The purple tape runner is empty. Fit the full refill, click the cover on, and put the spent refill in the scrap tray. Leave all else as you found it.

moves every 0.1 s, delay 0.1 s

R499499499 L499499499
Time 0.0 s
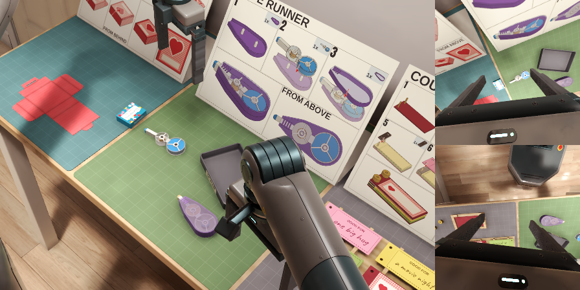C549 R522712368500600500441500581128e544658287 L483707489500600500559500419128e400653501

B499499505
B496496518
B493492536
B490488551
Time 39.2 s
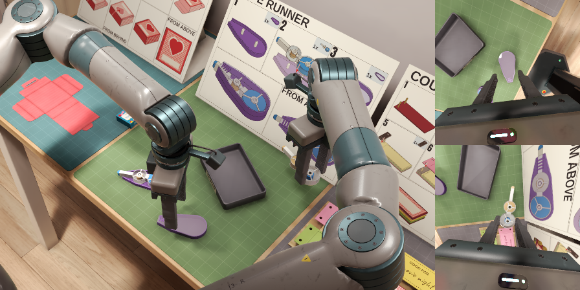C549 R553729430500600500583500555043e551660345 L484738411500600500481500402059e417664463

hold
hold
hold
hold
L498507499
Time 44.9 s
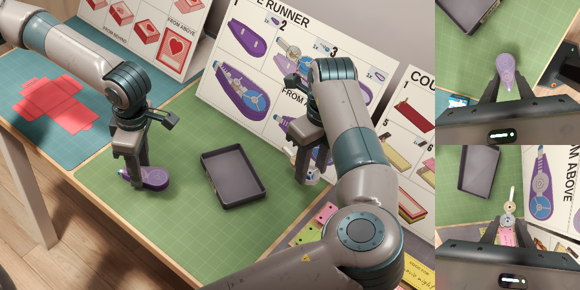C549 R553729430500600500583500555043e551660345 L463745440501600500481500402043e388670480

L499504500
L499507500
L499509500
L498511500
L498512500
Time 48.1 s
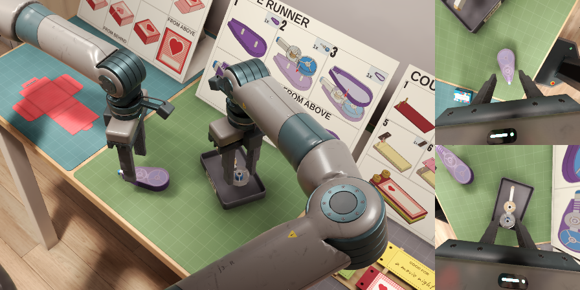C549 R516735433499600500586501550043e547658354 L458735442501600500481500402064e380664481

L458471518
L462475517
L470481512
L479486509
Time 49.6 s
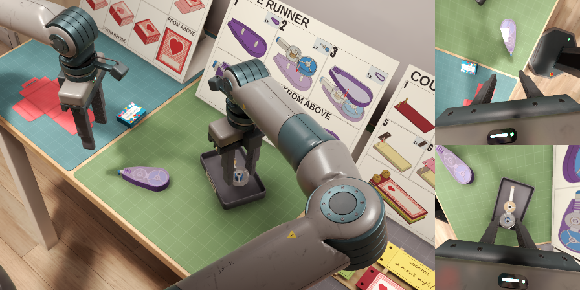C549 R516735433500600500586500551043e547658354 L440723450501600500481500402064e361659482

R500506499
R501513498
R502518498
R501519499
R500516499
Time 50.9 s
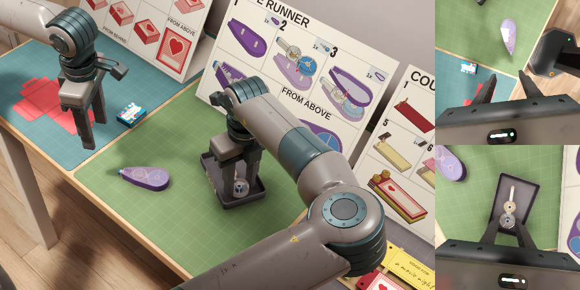C549 R517745433500600500586500551043e548664354 L440723450501600500481500402064e361659482

hold
hold
R500497500
R500488500
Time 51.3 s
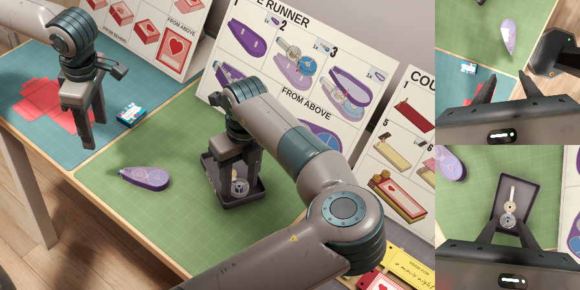C549 R517745433500600500586500551054e548664355 L440723450501600500481500402064e361659482

R499476499
R494461493e497480494
R489452487e496473490
R483449481e496471487
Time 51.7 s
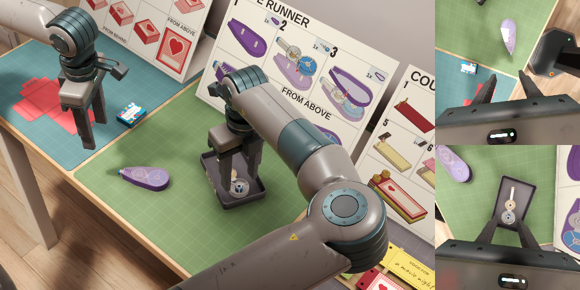C549 R515734431500600500586500550054e547657352 L440723450501600500481500402064e361659482

R480452478e496474487
R482461480e497480489
R486472484e498487492
R492484491e499493496
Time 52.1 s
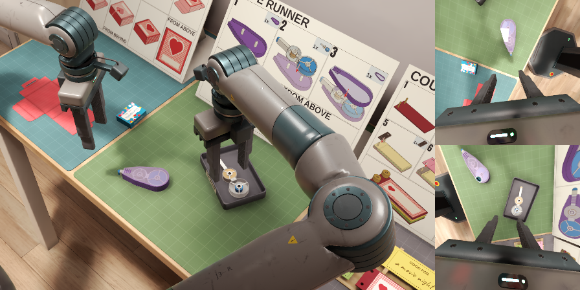C549 R509719424501600500586499551054e546649347 L440723450501600500481500402064e361659482

Re499497500
hold
hold
hold
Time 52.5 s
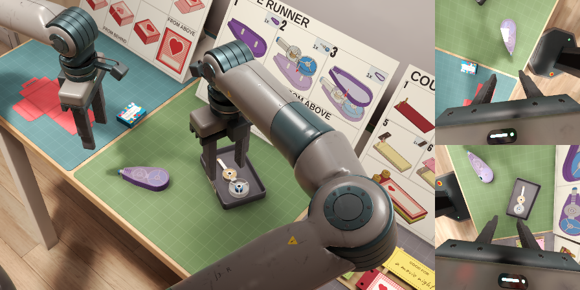C549 R508717423500600500586500551054e546648347 L440723450501600500481500402064e361659482

hold
hold
hold
hold
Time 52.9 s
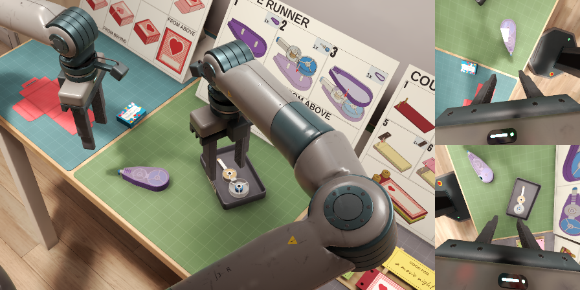C549 R508717423500600500586500551054e546648347 L440723450501600500481500402064e361659483

hold
hold
hold
hold
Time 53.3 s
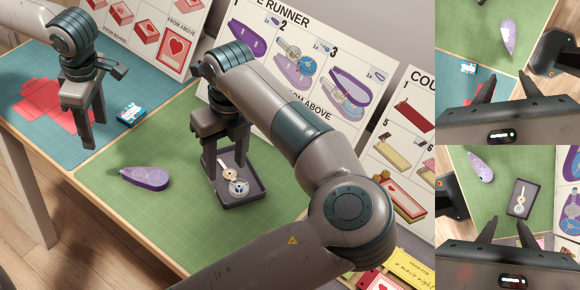C549 R508718423500600500586500551054e546648347 L440723450501600500481500402064e361659483

done
